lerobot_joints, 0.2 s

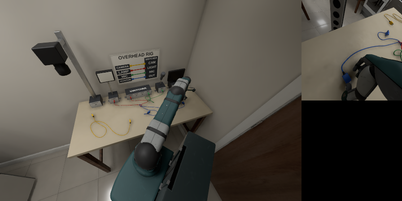R joints 87 72 43 75 -146, 60 -651 882, -32 -37 -87, 41 78 -48, 27, tips 16 18 107, 16 76 108, 6 43 74. Torso joints 677. Base. Head -59 47. Camera -19 104 1629, 36 -59 -73, -86 -52 0
{"j1.pos": 87.3, "j2.pos": 71.5, "j3.pos": 43.4, "j4.pos": 75.1, "j5.pos": -146.0, "grip.pos": 28, "thumb_x.pos": 15.9, "thumb_y.pos": 18.3, "thumb_z.pos": 106.8, "index_x.pos": 16.3, "index_y.pos": 76.2, "index_z.pos": 107.8, "middle_x.pos": 6.2, "middle_y.pos": 43.5, "middle_z.pos": 74.2, "t1.pos": 677.0, "forward.pos": 0.0, "left.pos": 0.0, "turn_left.pos": 0.0, "pan.pos": -58.8, "tilt.pos": 46.6}

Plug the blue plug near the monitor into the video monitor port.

{"j1.pos": 87.2, "j2.pos": 67.0, "j3.pos": 47.0, "j4.pos": 74.4, "j5.pos": -141.6, "grip.pos": 23, "thumb_x.pos": 16.6, "thumb_y.pos": 21.2, "thumb_z.pos": 106.8, "index_x.pos": 17.0, "index_y.pos": 72.0, "index_z.pos": 107.6, "middle_x.pos": 6.2, "middle_y.pos": 43.4, "middle_z.pos": 74.4, "t1.pos": 677.0, "forward.pos": 0.0, "left.pos": 0.0, "turn_left.pos": 0.0, "pan.pos": -58.8, "tilt.pos": 46.6}
